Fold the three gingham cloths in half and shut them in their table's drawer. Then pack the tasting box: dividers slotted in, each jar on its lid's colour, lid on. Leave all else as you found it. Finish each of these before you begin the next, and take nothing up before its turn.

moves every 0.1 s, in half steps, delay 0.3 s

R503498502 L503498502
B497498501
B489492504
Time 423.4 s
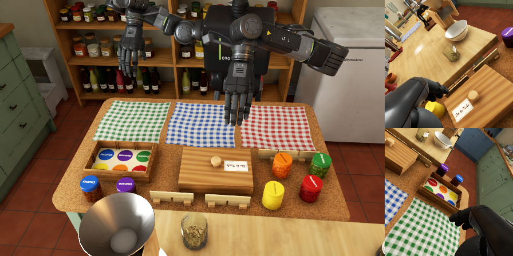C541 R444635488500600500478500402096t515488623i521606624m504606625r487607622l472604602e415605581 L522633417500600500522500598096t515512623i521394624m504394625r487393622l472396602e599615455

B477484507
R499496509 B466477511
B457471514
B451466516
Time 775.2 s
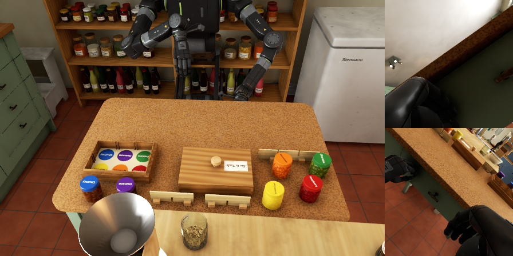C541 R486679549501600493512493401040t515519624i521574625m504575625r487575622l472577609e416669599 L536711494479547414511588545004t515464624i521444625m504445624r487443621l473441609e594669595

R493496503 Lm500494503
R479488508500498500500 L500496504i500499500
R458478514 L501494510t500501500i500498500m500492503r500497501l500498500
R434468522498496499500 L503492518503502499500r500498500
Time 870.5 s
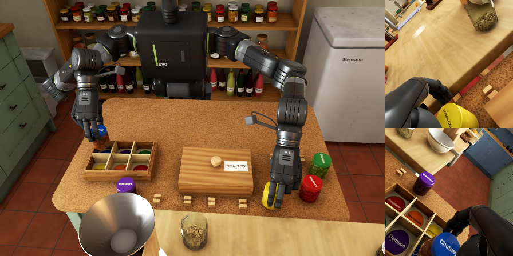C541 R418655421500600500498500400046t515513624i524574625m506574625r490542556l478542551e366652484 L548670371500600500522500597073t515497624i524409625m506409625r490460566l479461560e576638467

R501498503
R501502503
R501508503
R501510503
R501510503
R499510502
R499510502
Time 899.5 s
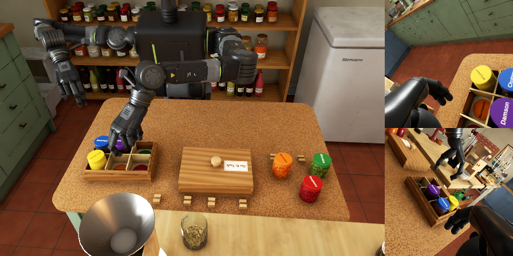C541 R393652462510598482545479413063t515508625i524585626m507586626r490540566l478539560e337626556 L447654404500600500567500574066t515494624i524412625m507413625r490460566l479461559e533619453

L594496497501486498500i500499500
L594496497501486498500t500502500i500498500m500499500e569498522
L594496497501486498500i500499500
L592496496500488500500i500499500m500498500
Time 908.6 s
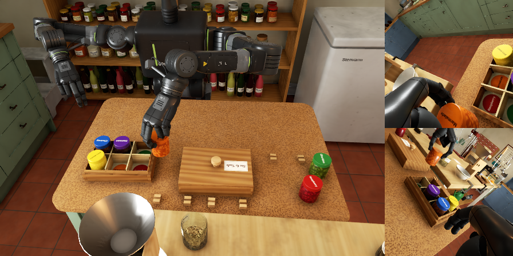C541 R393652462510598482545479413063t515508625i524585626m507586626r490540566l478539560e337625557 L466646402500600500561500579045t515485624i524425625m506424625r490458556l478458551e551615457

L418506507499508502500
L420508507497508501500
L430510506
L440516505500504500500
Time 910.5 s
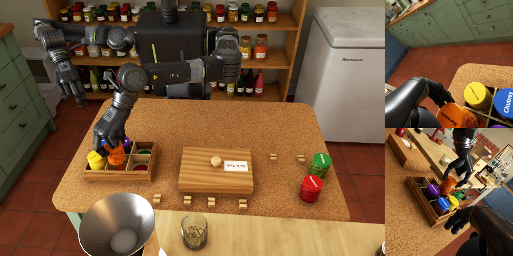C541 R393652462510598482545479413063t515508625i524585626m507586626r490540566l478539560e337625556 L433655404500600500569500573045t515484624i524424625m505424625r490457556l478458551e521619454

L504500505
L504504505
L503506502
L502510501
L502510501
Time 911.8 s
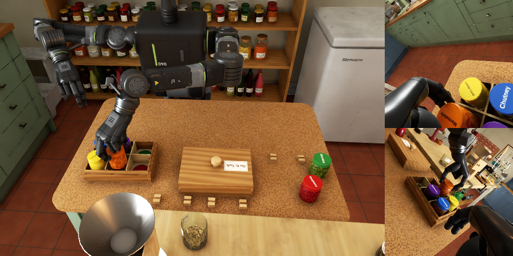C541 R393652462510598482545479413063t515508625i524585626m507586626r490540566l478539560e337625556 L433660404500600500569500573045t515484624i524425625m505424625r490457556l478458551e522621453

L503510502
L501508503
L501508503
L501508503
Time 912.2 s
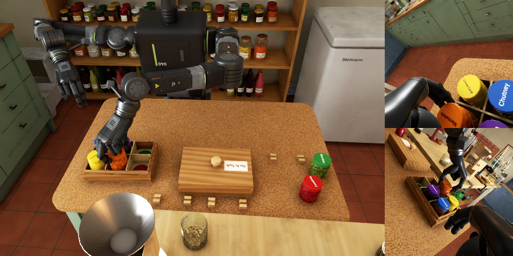C541 R393652462510598482545479413063t515508625i524585626m507586626r490540566l478539560e337625556 L433663404500600500569500573045t515484624i524425625m505424625r490457556l478458551e522623453

L503510502
L503510502
L503506502
L502504501
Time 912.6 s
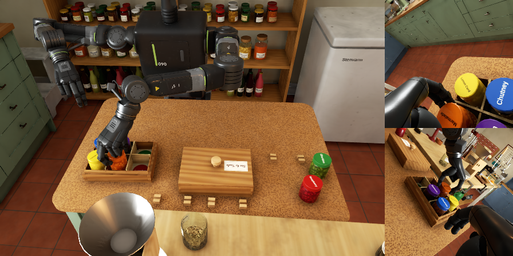C541 R393652462510598482545479413063t515508625i524585626m507586626r490540566l478539560e337625556 L433665404500600500569500573045t515484624i524425625m505424625r490457556l478458551e522624453

L502502501
L502504501
L503504502
L503504502
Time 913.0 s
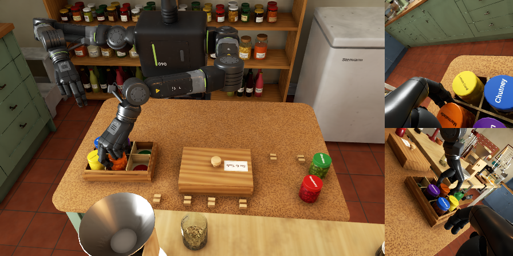C541 R393652462510598482545479413063t515508625i524585626m507586626r490540566l478539560e337625556 L433667404500600500569500573045t515484624i524425625m505424625r490457556l478458551e523625452

L503504502
hold
L502496501
Lt501468492
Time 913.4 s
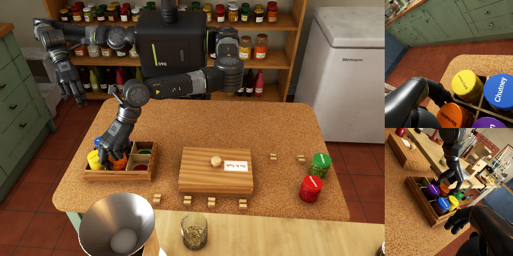C541 R393652462510598482545479413063t515508625i524585626m507586626r490540566l478539560e337625556 L433668404500600500569500573045t515484624i524425625m505424625r490457556l478458551e523626452

hold
hold
hold
hold
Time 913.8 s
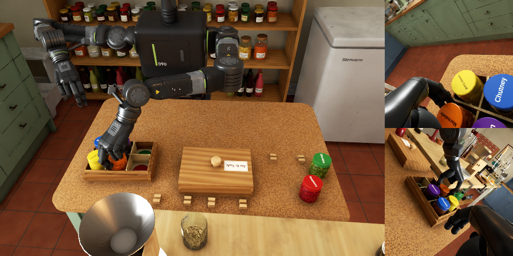C541 R393652462510598482545479413063t515508625i524585626m507586626r490540566l478539560e337626556 L433668404500600500569500573045t514485624i524425625m505424625r490457556l478458551e522626452

L503498502t501482497i499509499m500509498
Lt500498500i500501500m500501500
Lt500501500i500499500m500499500
Lt500501500i500499500m500499500
Lt500501500i500498500m500498500
Lt500502500i500498500m500498500
Lt501507500i500492500m500492500r500502502l500501501
Lt501506500i500492500r500501504l500501503
Lt501503500i500495500m501495500r500503505l500501503
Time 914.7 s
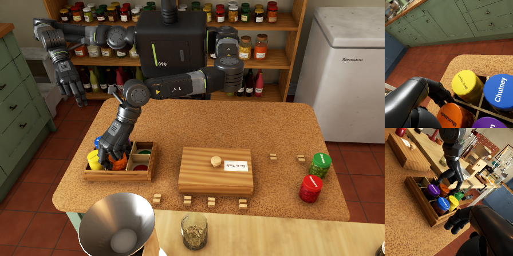C541 R393652462510598482545479413063t515508625i524585626m507586626r490540566l478539560e337625556 L433668404500600500569500573050t514487624i524422625m505421625r490457556l478458551e523626452

Lm501499500r500501506l501502506
Ll500501503
Lt500499500r500499503l500500503
Lr500500502l500500502
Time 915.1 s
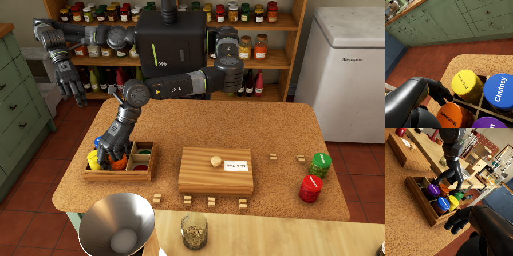C541 R393652462510598482545479413063t515508625i524585626m507586626r490540566l478539560e337625556 L433668404500600500569500573063t515493624i524415625m506414625r490460561l478459554e523626452

Lr500500502l501501502
Ll501500501
L501496503l501500501
L501480503l500500501
L503462502
L518446502
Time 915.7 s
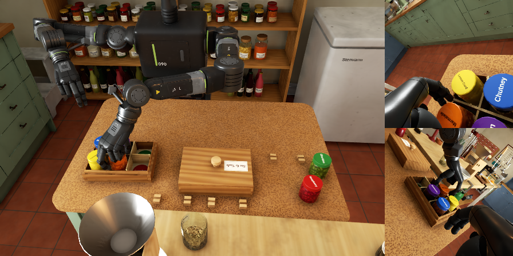C541 R393652462510598482545479413063t515508625i524585626m507586626r490540566l478539560e337625556 L433668404500600500569500573062t515492624i524415625m506414625r490460566l479461559e523626452

L535440501500498500500
L562448499500494500500
L582460497500492500500t500501500i500499500m500499500
L592476496500490500500e578486507
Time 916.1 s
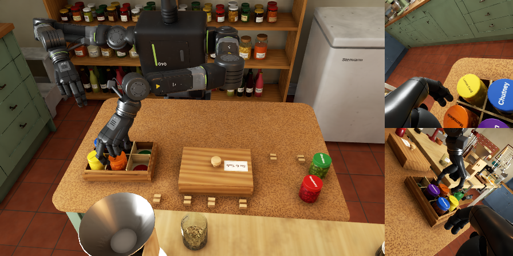C541 R393652462510598482545479413063t515508625i524585626m507586626r490540566l478539560e337625556 L434661404500600500569500573062t515492624i524415625m506415625r490460566l479461560e523623453

L592484496500490500500i500498500m500498500e576486510
L591490498500488500500t500501500m500499500
L590490500500488500500t500502500m500499500
L591492498500488500500m500499500
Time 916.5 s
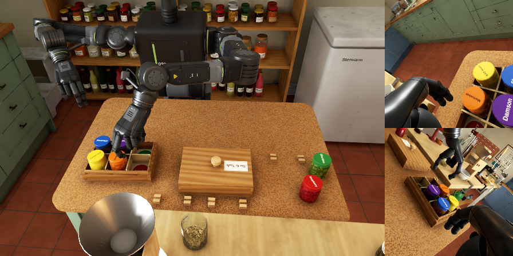C541 R393652462510598482545479413063t515508625i524585626m507586626r490540566l478539560e337625556 L449655403500600500565500576063t515492624i524414625m506414625r490460566l479461560e534620453

L592492496500488500500t500502500i500499500m500498500
L594494497500486500500
L594494497500486500500t500502500i500498500
L595494498501486498500m500499500e566500527
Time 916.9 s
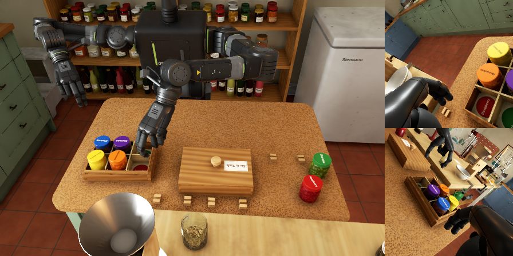C541 R393652462510598482545479413063t515508625i524585626m507586626r490540566l478539560e337625557 L466653402500600499558501581066t515494624i524413625m506412625r490460566l479461560e549619456

L596494497501486498500i500498500m500499500e564498530
L596494497500486500500m500499500e559502530
L595494496500486500500t500502500i500498500m500498500e559500534
L595498498500486500500
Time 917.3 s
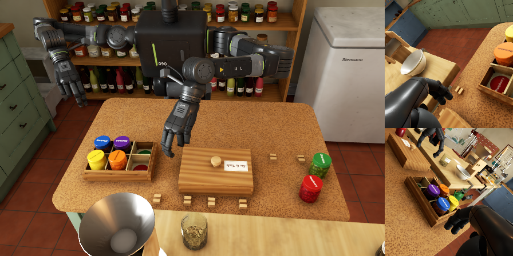C541 R393652462510598482545479413063t515508625i524585626m507586626r490540566l478539560e337625557 L484653402500600499551500586070t515496624i524411626m506411625r490460566l479461560e562620460

L594498497500486500500
L594496497500486500500
L594498497500486500500
L594498497500486500500
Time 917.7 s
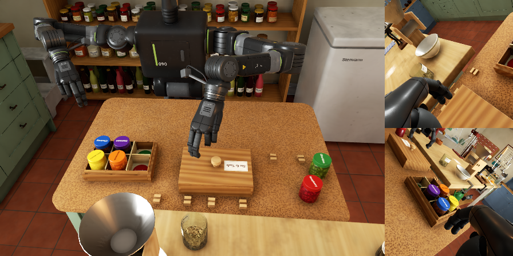C541 R393652462510598482545479413063t515508625i524585626m507586626r490540566l478539560e337625557 L501652401500600499542501591073t515497624i524409626m506409625r490460566l479461560e574621467

L594500497500486500500
L595500498501486498500
L595500498500486500500e536504537
L596500497500486500500e535504538
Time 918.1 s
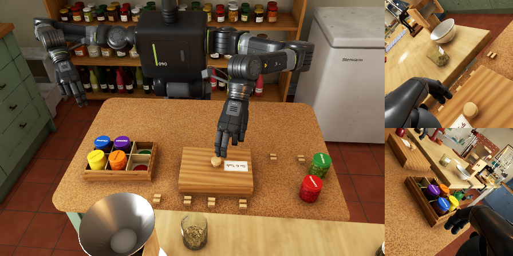C541 R393652462510598482545479413063t515508625i524585626m507586626r490540566l478539560e337625556 L519652400500600499534501594073t515498624i524409626m506409625r490460566l479461560e583623474

L596502497500486500500e534504540
L596502497500486500500
L596504497500484500500
L594504497500486500500
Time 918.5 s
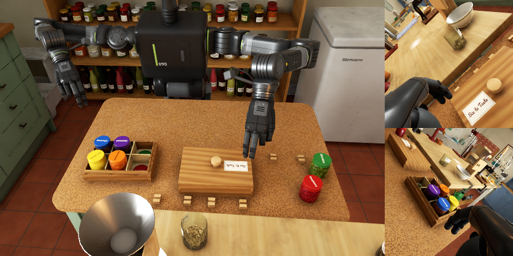C541 R393652462510598482545479413063t515508625i524585626m507586626r490540566l478539560e337625556 L537653399500600500525501597073t515498624i524409626m506409625r490460566l479461560e590624481

L594506497501488498500
L591506498500490500500
L591508498498490499500
L586508497498490499500
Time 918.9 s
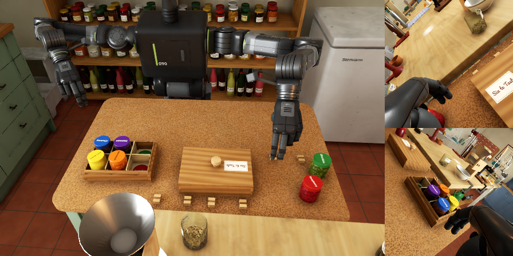C541 R393652462510598482545479413063t515508625i524585626m507586626r490540566l478539560e337625556 L555654398500600500516500599073t515498624i524409626m506409625r490460566l479461560e596626488

L586510497
L585512496500496500500
L582518497500498500500e510504518
L570534497e508506517
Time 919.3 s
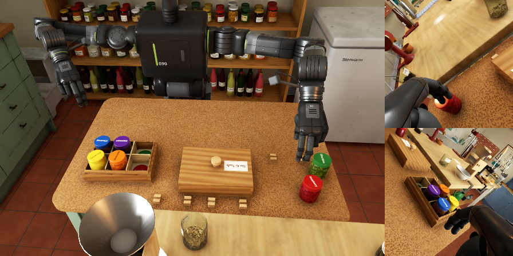C541 R393652462510598482545479413063t515508625i524585626m507586626r490540566l478539560e337625556 L572656398500600499510501600073t515498624i524409626m506409625r490460566l479461560e599628493

L558552498e509508515
L535558501e507514511
L515552502
L502528501
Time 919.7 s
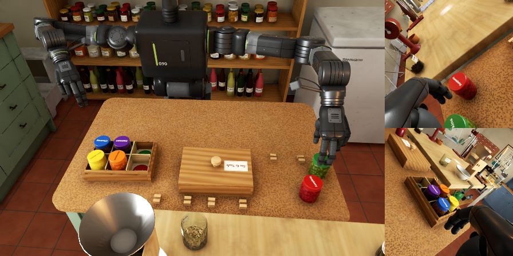C541 R393652462510598482545479413063t515508625i524585626m507586626r490540566l478539560e337625556 L586661397500600500508500600073t515498624i524409626m506409625r490460566l479461560e601629496

L499514502
hold
hold
hold
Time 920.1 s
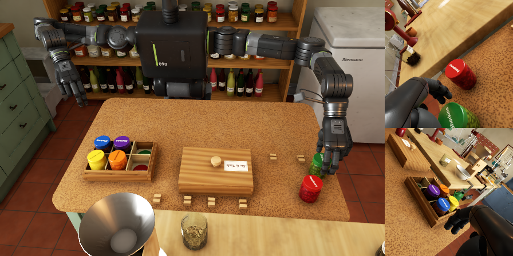C541 R393652462510598482545479413063t515508625i524585626m507586626r490540566l478539560e337625556 L590669397500600500508500600073t515498624i524409626m506409625r490460566l479461560e602632498

hold
L497496501
L494496501
hold
L497498501
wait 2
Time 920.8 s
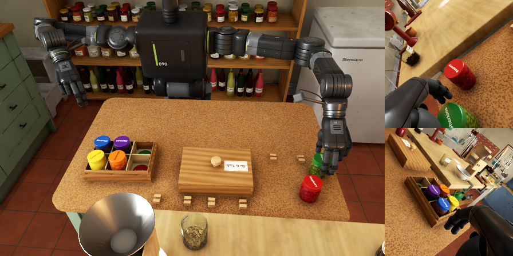C541 R393652462510598482545479413063t515508625i524585626m507586626r490540566l478539560e337625556 L589669397500600500508500600073t515498624i524409626m506409625r490460566l479461560e602632498

Lt500495500i499504500m500505500
hold
Li500504500m500505500
Lt500496500i500504500m500505500
Lt500496500i500504500m500505500
Lt500496500i500504500m500505500
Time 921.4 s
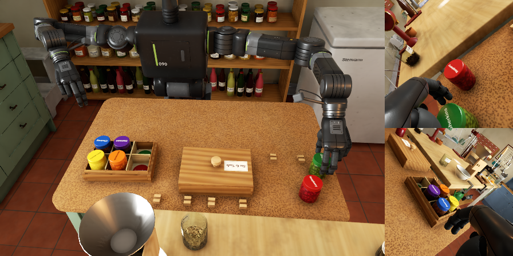C541 R393652462510598482545479413063t515508625i524585626m507586626r490540566l478539560e337625556 L589670397500600500508500600067t515494624i523412626m506413625r490460566l479461560e602632498

Lt500496500i500505500m500505500
Lt500496500i500505500m500505500
Lt500496500i500505500m500505500
Lt500496500i500505500m500505500
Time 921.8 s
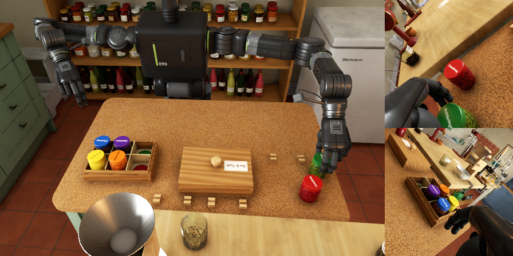C541 R393652462510598482545479413063t515508625i524585626m507586626r490540566l478539560e337625556 L589670397500600500508500600057t515490624i524416626m506418625r490460566l479461560e602632498

Lt500501500i500505500m500500499
Li500505500
Lt501489499i500504499m500506499r500500499l500500499
Lt502476496i499509498m500512498r500500497l501500497
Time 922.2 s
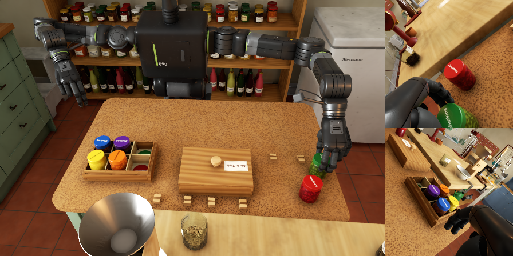C541 R393652462510598482545479413063t515508625i524585626m507586626r490540566l478539560e337625556 L589670397500600499508501600049t515487625i524423626m506423626r490460566l479461560e602632498

Lt503466492i498514497m499516496
Li498515497r500500497l501499497
Lt502467492i498516497m500517495r500500497l501500497
Lt502468492m500517495l500500498
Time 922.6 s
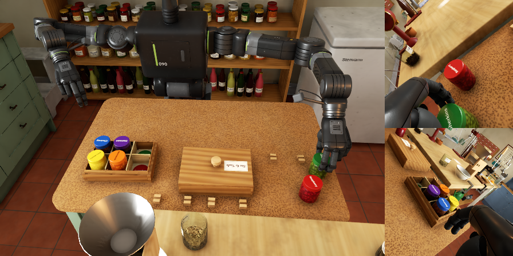C541 R393652462510598482545479413063t515508625i524585626m507586626r490540566l478539560e337625556 L589670397500600500508500600046t515485624i524424625m506424625r490460564l479461558e602632498

Lr500500497l500500498
hold
Lr500499497l500499498
L499496502
L499484502
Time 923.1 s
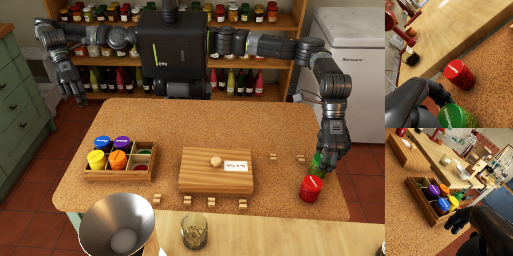C541 R393652462510598482545479413063t515508625i524585626m507586626r490540566l478539560e337625556 L589670397500600499508500600045t515485624i523425625m506424625r491460560l479460554e602632498

L499466502r499499498l500499498
L497440501
L494424501
L481416504r500498499
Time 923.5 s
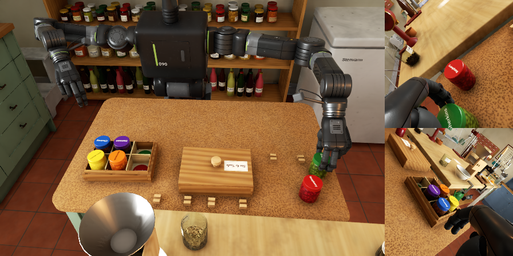C541 R393652462510598482545479413063t515508625i524585626m507586626r490540566l478539560e337625556 L589669397500600500508500600045t515485624i523425625m506424625r491459558l479460553e602632498

L462420507500502500500
L444436510
L436456512500504500500
L428474514500506500500e496486495
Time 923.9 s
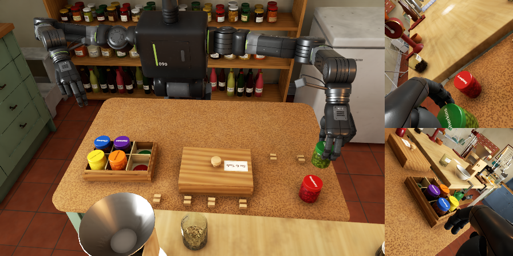C541 R393652462510598482545479413063t515508625i524585626m507586626r490540566l478539560e337625556 L587655397500600499508501600045t515485624i523425625m506424625r490457556l478459551e601629496

L423480513500506500500
L418484515500506500500
L412486516500506500500
L409490517500508500500t501467492i499516497
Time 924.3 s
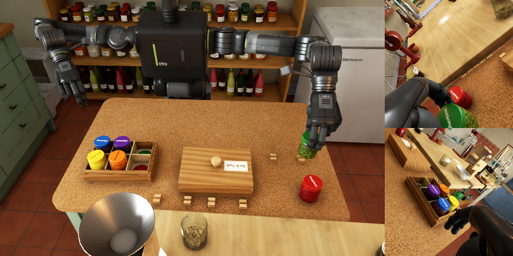C541 R393652462510598482545479413063t515508625i524585626m507586626r490540566l478539560e337625556 L575648399500600499511501599045t515485624i523425625m506424625r490457556l478459551e599627494

L409492517502508501500
L412494516502508501500
L415494515500506500500
L418496515500506500500e482484477
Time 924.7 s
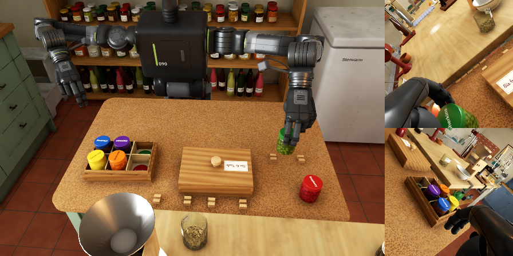C541 R393652462510598482545479413063t515508625i524585626m507586626r490540566l478539560e337625556 L559646402500600499516501599045t514485624i524425625m506424625r490457556l478459551e598625491

L417496516500506500500
L417496516500506500500
L417498516500506500500
L418496515500506500500
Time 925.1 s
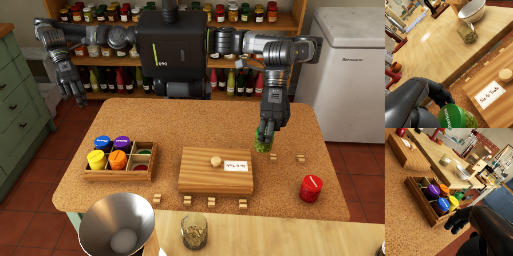C541 R393652462510598482545479413063t515508625i524585626m507586626r490540566l478539560e337625556 L543646404500600500520500598045t514485624i524425626m506424625r490457556l478459551e595624487

L418496515500508500500
L417496516t504467491
L417498516502506501500e467482470
L419498516499506502500e464480471
